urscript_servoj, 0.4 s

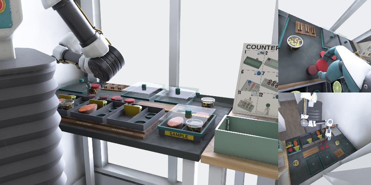R joints -16 33 115 -6 -101 98, 287 -462 86, 0 0 -100, 0 -100 0, 40, tips 15 19 124, 24 74 125, 6 74 125, -11 42 56, -22 42 51. Torso joints 392. Base. Camera -942 86 439, 81 -51 -28, -54 -84 -2
servoj([-0.2751, 0.5676, 2.0026, -0.1014, -1.7666, 1.7066])
rq_move(148)
set_thumb([0.015, 0.019, 0.124])
set_index([0.024, 0.074, 0.125])
set_middle([0.006, 0.074, 0.125])
set_ring([-0.011, 0.042, 0.056])
set_little([-0.022, 0.042, 0.051])
set_torso([0.392])
set_base([0.000, 0.000, 0.0000])

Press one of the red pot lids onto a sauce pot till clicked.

servoj([-0.1996, 0.3076, 1.8572, -0.5167, -1.6655, 1.5842])
rq_move(193)
set_thumb([0.020, 0.067, 0.103])
set_index([0.022, 0.049, 0.118])
set_middle([0.005, 0.050, 0.115])
set_ring([-0.011, 0.042, 0.057])
set_little([-0.021, 0.041, 0.052])
set_base([0.000, 0.000, 0.0004])
